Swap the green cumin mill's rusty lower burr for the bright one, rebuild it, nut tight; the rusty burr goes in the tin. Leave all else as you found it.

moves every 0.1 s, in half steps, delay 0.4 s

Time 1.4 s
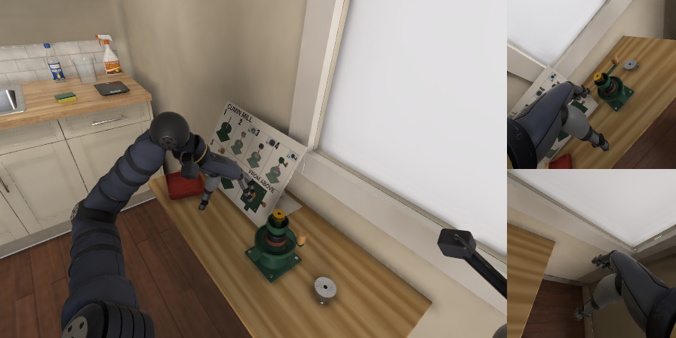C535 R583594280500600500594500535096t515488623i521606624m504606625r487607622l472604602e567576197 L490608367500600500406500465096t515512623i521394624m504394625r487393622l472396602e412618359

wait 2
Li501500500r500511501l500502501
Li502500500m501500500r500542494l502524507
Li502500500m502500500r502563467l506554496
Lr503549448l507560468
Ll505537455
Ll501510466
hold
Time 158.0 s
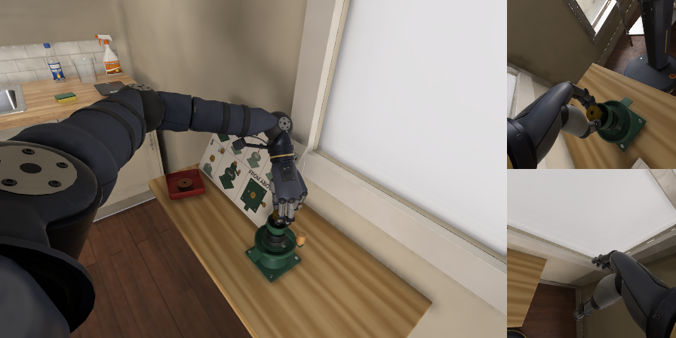C535 R583527280500600500594500535096t515488623i521606624m504606625r487607622l472604602e567510197 L523620368501600500493500600023t514474624i524435625m506435625r490457556l478459551e455556369

L500500502502594502500e540490495
L502498502503552504500t501488497m500505498
hold
hold
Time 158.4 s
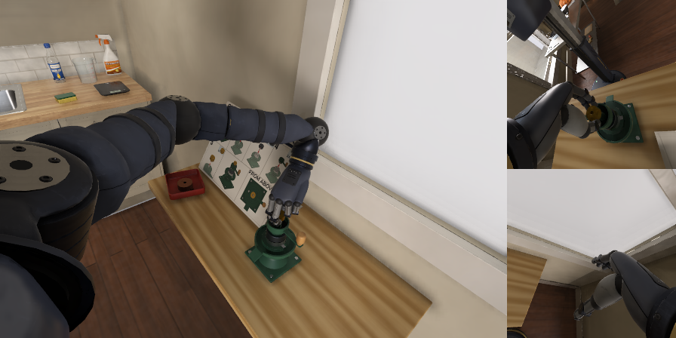C535 R583527280500600500594500535096t515488623i521606624m504606625r487607622l472604602e567510197 L523620368501600499569500572023t514474624i524435625m506435625r490457556l478459551e470558367

hold
L500500502502492500500t501492498i499506499m500503499
L500500502502480500500t500499500i500501500m500501500
L500500502500458500500t500501500i500499500m500499500
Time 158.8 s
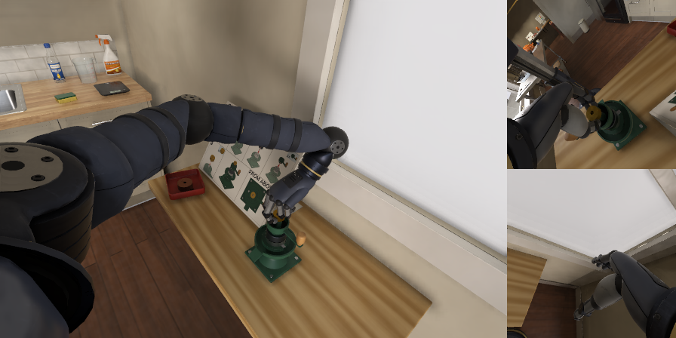C535 R583527280500600500594500535096t515488623i521606624m504606625r487607622l472604602e567510197 L523620368500600499589500546023t514474624i524435625m506435625r490457556l478459551e472556367

L500500500500436500500t501503500i500498500m500498500
L500500500500414500500t501504500i500497500m500497500
L500500500500398500500t501504500i500494500m500495500r500501501l500501501e443492509
L498500500500390500500t500502500i499495499r500503503l501502503
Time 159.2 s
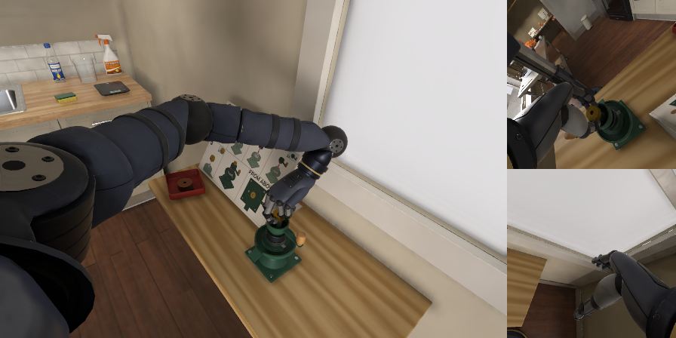C535 R583527280500600500594500535096t515488623i521606624m504606625r487607622l472604602e567510197 L523620368500600500586500552024t514474624i524434626m506434625r490457556l478459551e472556367

L498498500500390500500r500502506l501502505
L498498500500390500500t501500500i500499500r500501504
L498498498500390498500r500500503
L500498498500390498500i500501500r500500502l500500502
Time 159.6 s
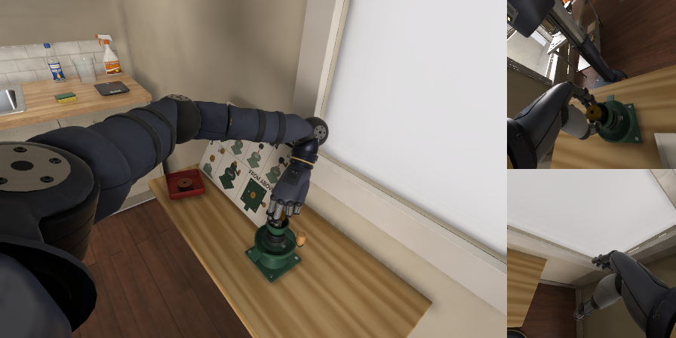C535 R584527281500600500594500535096t515488623i521606624m504606625r487607622l472604602e567510197 L524620368500600500530500595034t514479624i524429626m506429625r490458557l478459552e460556369

L500498498500392498500r500500502
L498500498500406498500r500500502l500500502
L498500498500420498500r500500502
L500500498500426500500r500500502l500500502
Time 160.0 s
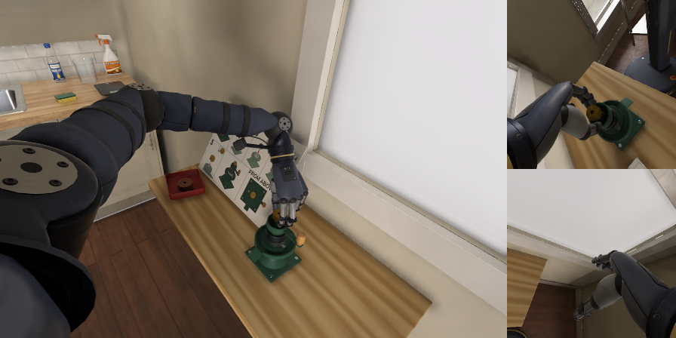C535 R583527281500600500594500535096t515488623i521606624m504606625r487607622l472604602e567510197 L523620369499600500450499587036t515479624i524427625m506428625r490460562l479461556e440550369

L500500498500434500500r500500502
L500500498500442498500
L500500498500446498500
L500500498500444500500
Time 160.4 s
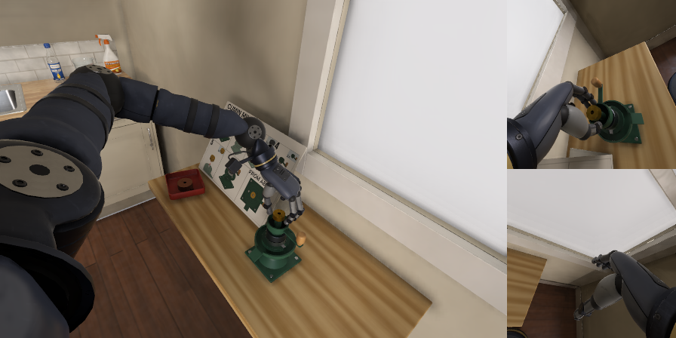C535 R583527280500600500594500535096t515488623i521606624m504606625r487607622l472604602e567510197 L523620369499600500406499535036t515479624i524428625m506428625r490460565l478461558e428543367

L500500498500442500500
L502498500500440500500
L502498500500438500500
L502500500502430500500
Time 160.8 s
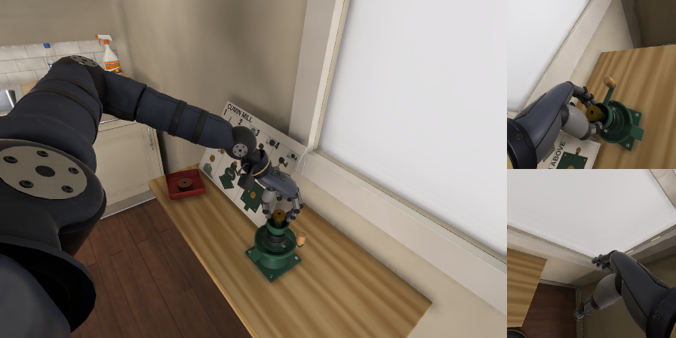C535 R583527280500600500594500535096t515488623i521606624m504606625r487607622l472604602e567510197 L523620368500600500400500492036t515479624i524428625m506428625r490460566l478461560e426540366

L502500502502412500500
L502498502500398500500
L502500500500392500500e583548515
L502500500500390502500
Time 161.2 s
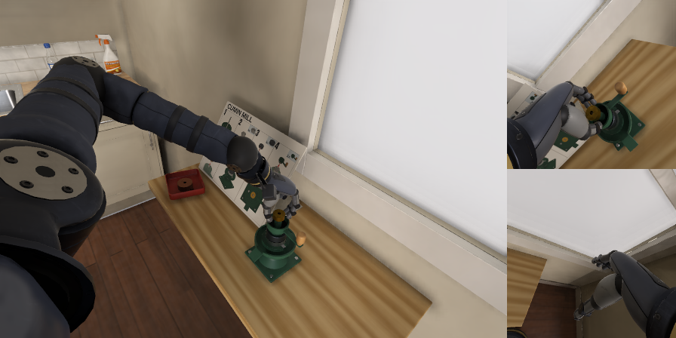C535 R583527280500600500594500535096t515488623i521606624m504606625r487607622l472604602e567510197 L523620368500600499414499449036t515479624i524428625m506428625r490460566l478461560e428543367

L502498500500390502500
L498502498501406504500
L498502498501448504500
hold
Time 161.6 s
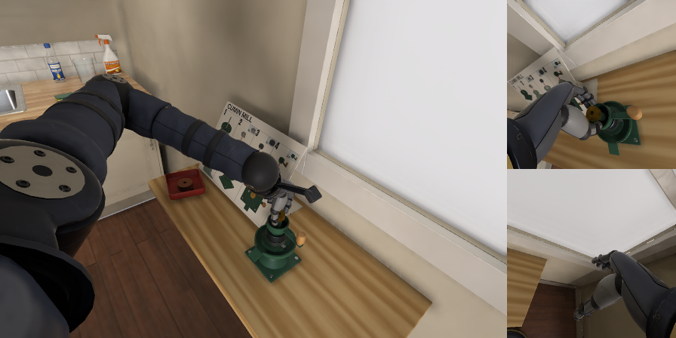C535 R583527280500600500594500535096t515488623i521606624m504606625r487607622l472604602e567510197 L523620368501600499463500407036t515479624i524428625m506428625r490460566l478461560e439550369

L498500498
hold
hold
Lt500498500i500502500m500503500
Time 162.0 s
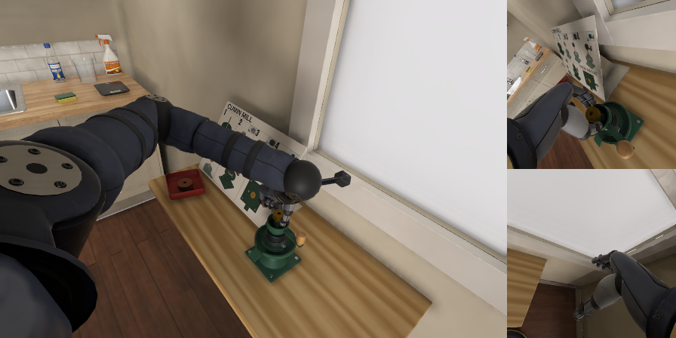C535 R584527280500600500594500535096t515488623i521606624m504606625r487607622l472604602e567510197 L524620369500600500526500404036t515479624i524428625m506428625r490460566l478461560e455558369

Lt500495500i500504500m500505500
Li500504500m500505500
Lt500496500i500504500m500505500
Lt500496500i500504500m500501500
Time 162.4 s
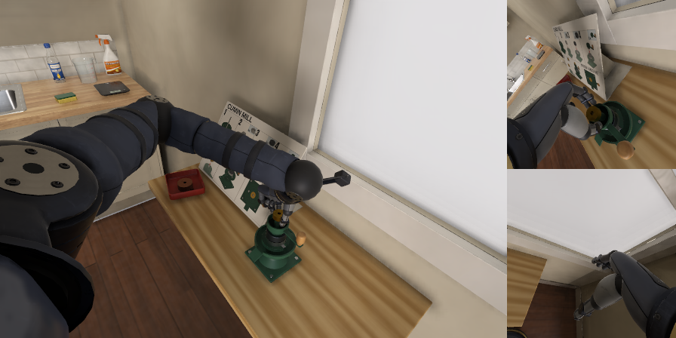C535 R583527280500600500594500535096t515488623i521606624m504606625r487607622l472604602e567510197 L523620368500600500526500404036t515479624i524428625m506428625r490460566l478461560e455558369

Lt500501500i500504500
Lt499500500i500499500m500502499
Lt500492498i500502499m500506498r500500499l501500499
Lt501484496i499506498m499509497r500500497l501500497
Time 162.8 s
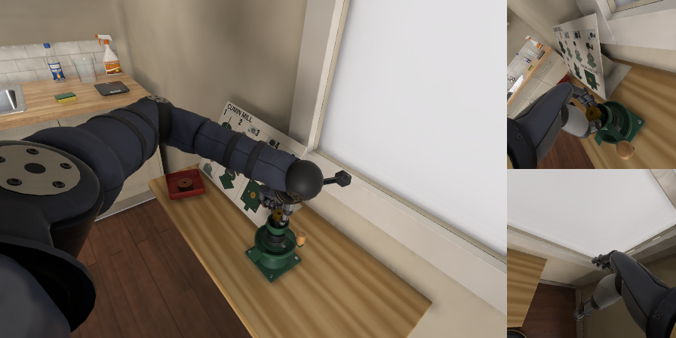C535 R583527280500600500594500535096t515488623i521606624m504606625r487607622l472604602e567510197 L523620368500600500526500404027t515475625i524434625m507432626r490460566l478461560e455558369

Lt501483496i499507498m499509497
L500500498500502500500r500500497l501500497
L500500500500532500500m500509497r500500497l501499497e478482503
L498500500500568500500i499507499m500510497
L498500500500592498500t501482495i499507498m500511496r500500497l500500498
L498500500498606498500t500480494i499508498m500511496l500500498
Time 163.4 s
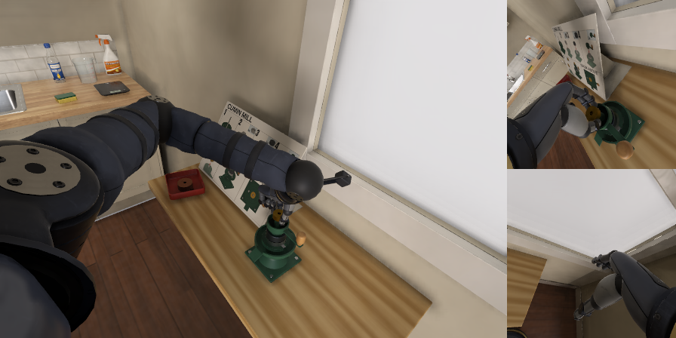C535 R583527280500600500594500535096t515488623i521606624m504606625r487607622l472604602e567510197 L523620368500600500526500403024t515473624i524435625m506433625r490460563l479461557e455558369

L498500500500610500500t500479493m500512495r500499497l500500498
L498500500500610500500t499479493l500499498
L498500500500596498500r500499498
L498500502500578498500r500499499l500499499
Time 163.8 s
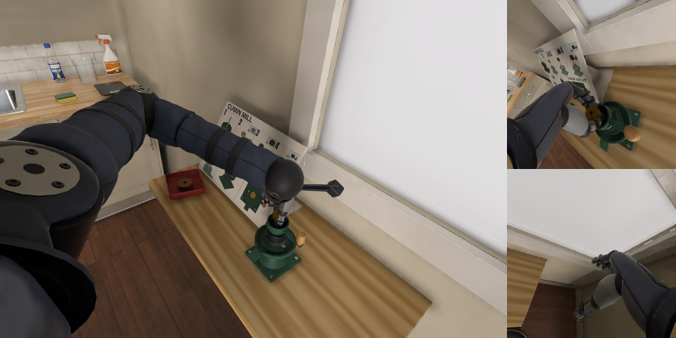C535 R583527280500600500594500535096t515488623i521606624m504606625r487607622l472604602e567510197 L523620368500600500474500404022t517472624i524436625m506434625r490460560l479460554e440550369

L500500502500570498500
L500500502500564498500
L500500502500560498500t498480493r499499499l500499499
L500500502500558500500
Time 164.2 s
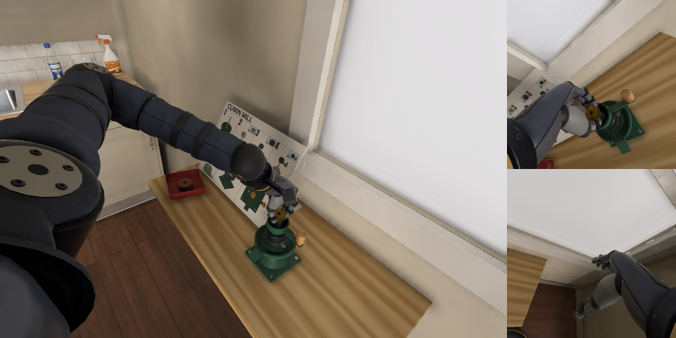C535 R583527280500600500594500535096t515488623i521606624m504606625r487607622l472604602e567510197 L523620368499600500415499447022t517472624i524436625m506434625r490459557l479459552e427542366

L500500502500556500500
L501500504500558500500
L501500504500564500500
L502500502498566500500
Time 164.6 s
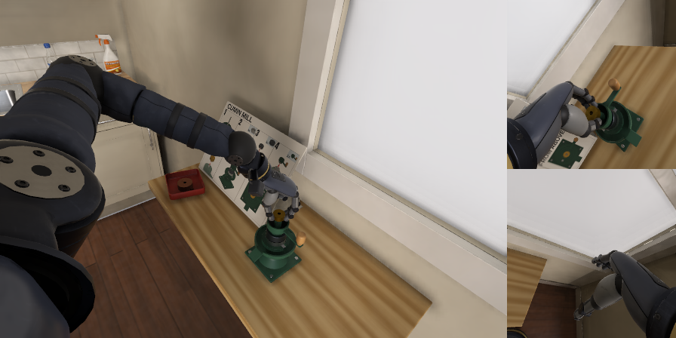C535 R583527280500600500594500535096t515488623i521606624m504606625r487607622l472604602e567510197 L523620368500600500400500492022t517472624i524436625m506434625r490458556l478458551e426541366

L502500502498574498500t497480493r500499500
L502500502500590498500
L502500502500604500500e578538514
L502500502500610500500
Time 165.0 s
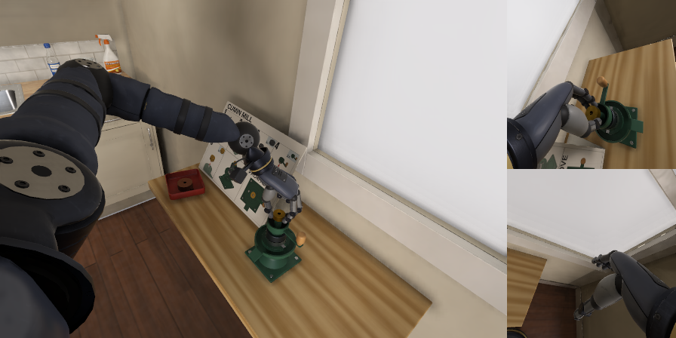C535 R583527280500600500594500535096t515488623i521606624m504606625r487607622l472604602e567510197 L523620368499600500407499537022t517472624i524436625m506434625r490458556l478458551e430544367

L504500501500608500500
L504500501500596502500
L504498499500586502500t496480493
L502498500500576502500e566508495
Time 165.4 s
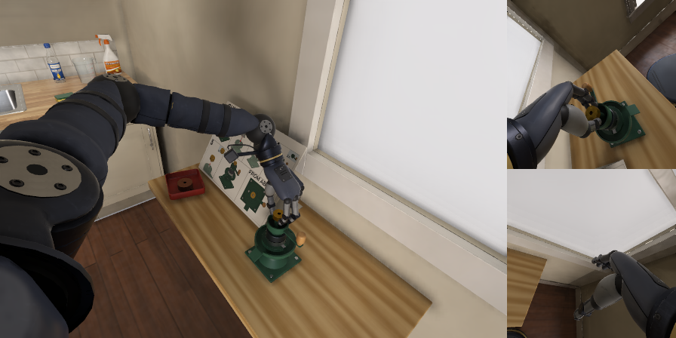C535 R583527280500600500594500535096t515488623i521606624m504606625r487607622l472604602e567510197 L523620368500600500443500582022t516472624i524436625m506434625r490457556l478458551e440550369

L504498499500566502500t492481494i499509497m500511496
L504498499500560500500
L504498497500548500500
L504498497500526502500t489481494
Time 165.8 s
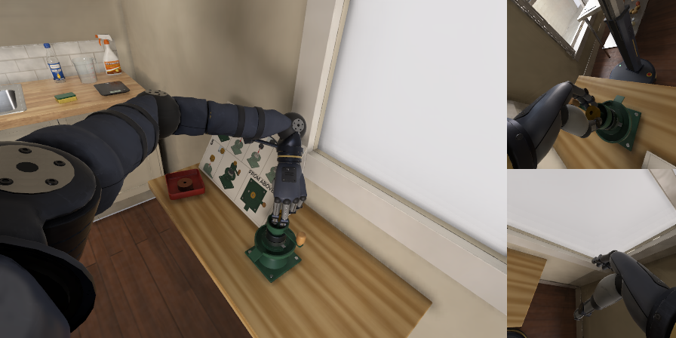C535 R583527281500600500594500535096t515488623i521606624m504606625r487607622l472604602e567510197 L523620368501600500518500598021t519471624i524435625m506435625r490457556l478458551e460556369

hold
Lt486481493
hold
L504500497500506500500
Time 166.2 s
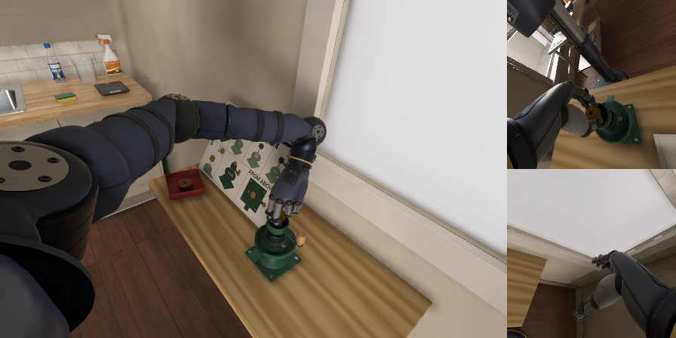C535 R583527281500600500594500535096t515488623i521606624m504606625r487607622l472604602e567510197 L523620369500600499553500585021t521471624i524435625m505435625r490457556l478458551e467557368

L504500497500518500500
L504500497500526500500
L504500497500530500500
L506500497500528500500
hold
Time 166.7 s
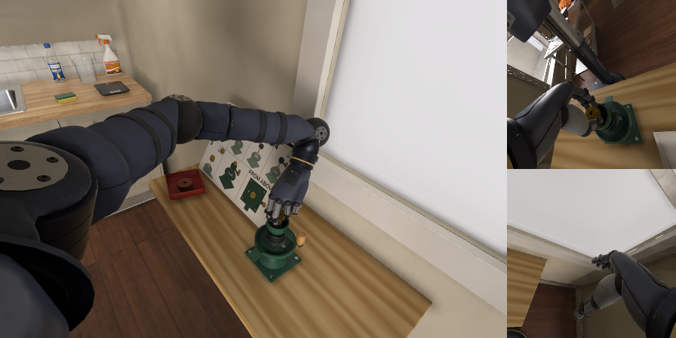C535 R583527281500600500594500535096t515488623i521606624m504606625r487607622l472604602e567510197 L523620369500600499556501583020t521471624i524435625m505435625r490457556l478458551e468557368

L509498493500506498500i499503499m501514494
hold
hold
L503498496500500500500
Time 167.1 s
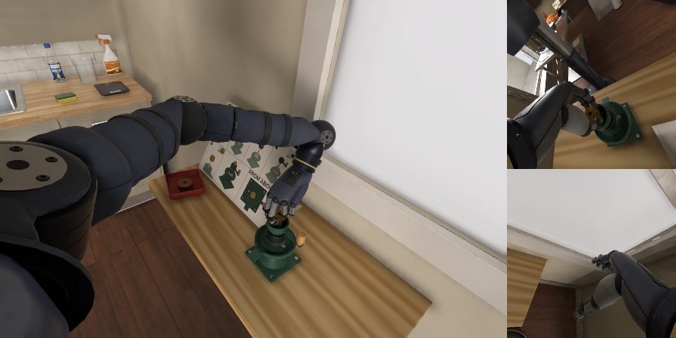C535 R583527281500600500594500535096t515488623i521606624m504606625r487607622l472604602e567510197 L522620369499600500570501572018t520469624i524439624m506434626r490457556l478458551e469557368

Lm499513495
hold
hold
Lt493488496i500501500m499510496
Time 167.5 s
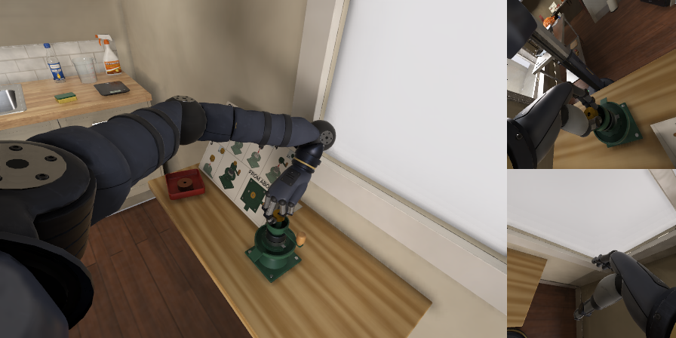C535 R583527281500600500594500535096t515488623i521606624m504606625r487607622l472604602e567510197 L522620370499600500570500571017t519469624i523440624m508434626r490457556l478458551e469557368

Lt498497499i500501500m500503499
L507498493t500501500i500499500m500499500
R502500498 Lt499502500i500497500m500498500
Lt498503500i500496500m500497500
Lt498504500i500495500m500496500
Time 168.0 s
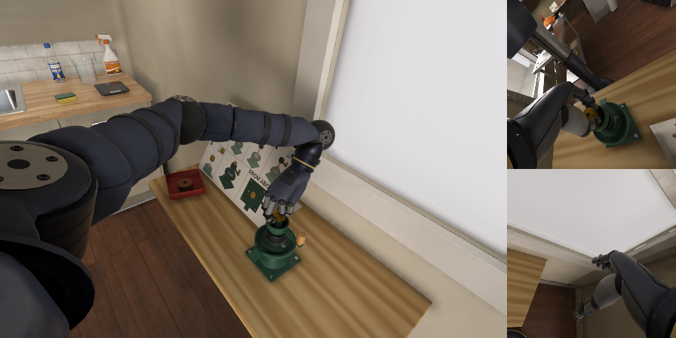C535 R583527281500600500594500535096t515488623i521606624m504606625r487607622l472604602e567510197 L521620370499600500570501572017t517469624i523440623m508433626r490457556l478458551e469557368

L502500498t496510500i500488501m499493499r500502504l500501501
Lt496510500i500487501r500501504l501502505
Lt498507501i500493502m499497500r500502507l500502504
Lt499502501i500498501l501501506
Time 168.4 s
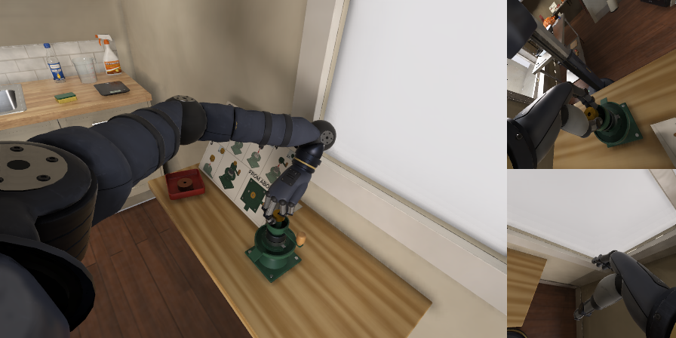C535 R583527281500600500594500535096t515488623i521606624m504606625r487607622l472604602e567509197 L522620369500600500570500571025t519473624i523437624m508430626r490457556l478458551e469557368

L500494500500498500500t500499500r500501505
L504476497500492500500r500500502l501501504
L505454491500484500500r500500502l500500502
L494440487500472500500l500500501
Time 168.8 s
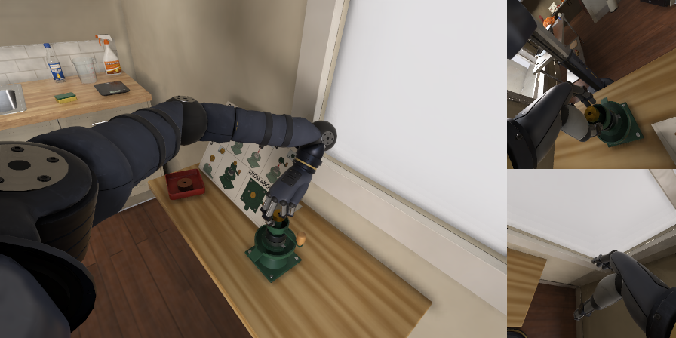C535 R583527280500600500594500535096t515488623i521606624m504606625r487607622l472604602e567509197 L522620369500600500570500571044t515483624i523424625m507424625r490459562l478460555e469557368

L481432480500460500500
L466426474500448500500
R498500498 L459426467500442500500
L457428465498442500500
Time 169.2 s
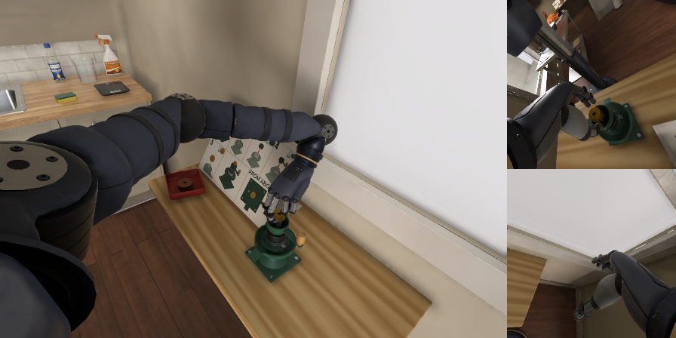C535 R583527281500600500594500535096t515488623i521606624m504606625r487607622l472604602e567509197 L523613368500600500564500577042t515482624i523425625m507424625r490460566l479461559e466555369

L461432467498446500500
L471448476498456500500
L482464482498470500500
R502500500 L491482491498486500500
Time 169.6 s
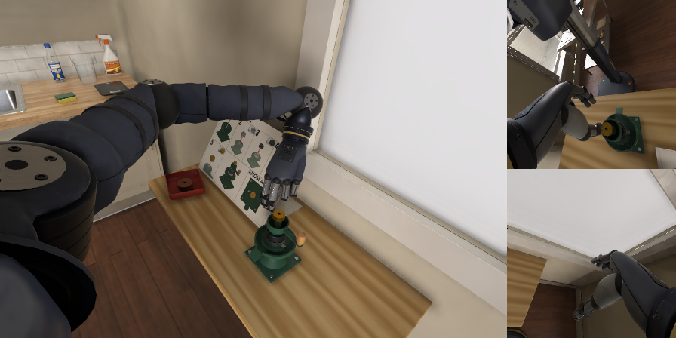C535 R583527281500600500594500535096t515488623i521606624m504606625r487607622l472604602e567510197 L516598362500600501529500596042t515482624i523425625m507424625r490460566l479461559e448548370

L498496498500496500500
hold
hold
hold
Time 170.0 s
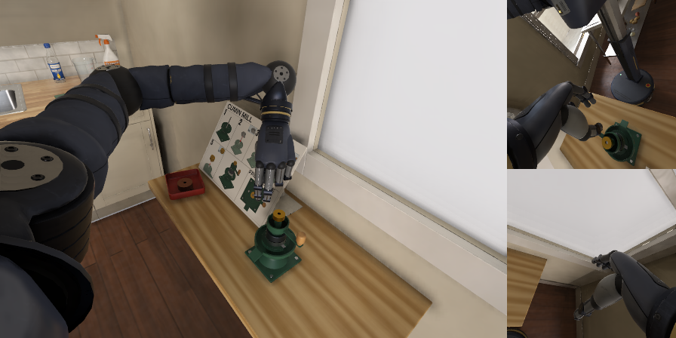C535 R583527280500600500594500535096t515488623i521606624m504606625r487607622l472604602e567510197 L510588357500600500502500600042t515482624i523425625m507424625r490460566l479461559e438544369

hold
hold
L498498500
hold
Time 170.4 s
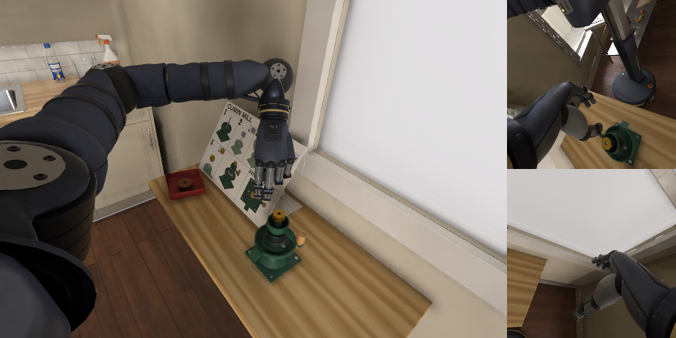C535 R583527280500600500594500535096t515488623i521606624m504606625r487607622l472604602e567510197 L510587357500600500500500600042t515482624i523425625m507424625r490460566l479461559e438544369

hold
hold
hold
hold
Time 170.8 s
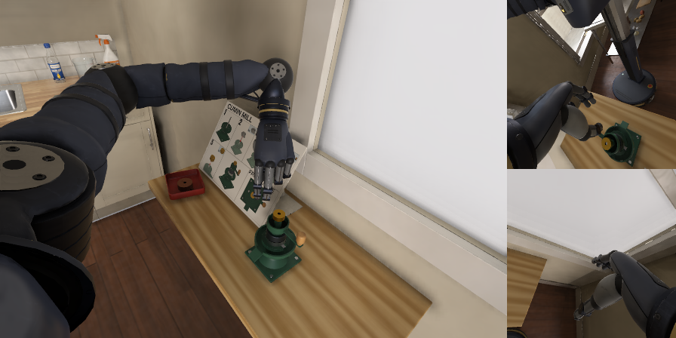C535 R583527280500600500594500535096t515488623i521606624m504606625r487607622l472604602e567510197 L509587357500600500500500600042t515482624i523425625m507424625r490460566l479461559e437544369

hold
hold
hold
hold
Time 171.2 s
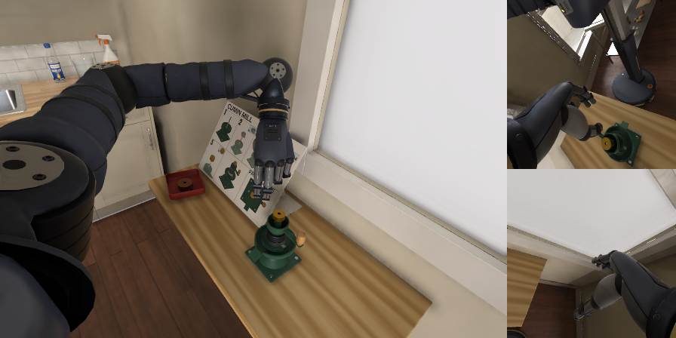C535 R583527280500600500594500535096t515488623i521606624m504606625r487607622l472604602e567510197 L509587357500600500500500600042t515482624i523425625m507424625r490460566l479461559e437544369

hold
hold
hold
hold
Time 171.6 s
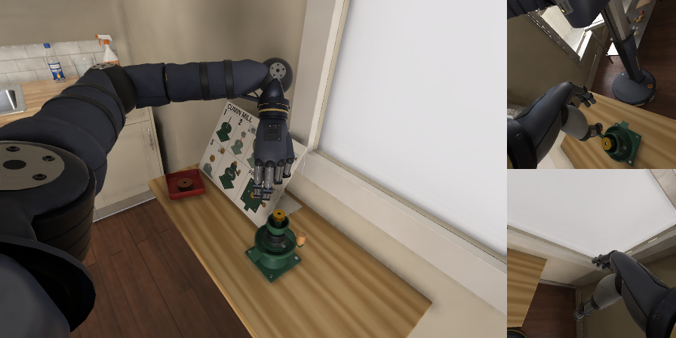C535 R583527280500600500594500535096t515488623i521606624m504606625r487607622l472604602e567510197 L509587357500600500500500600042t515482624i523425625m507424625r490460566l479461559e437544369

done
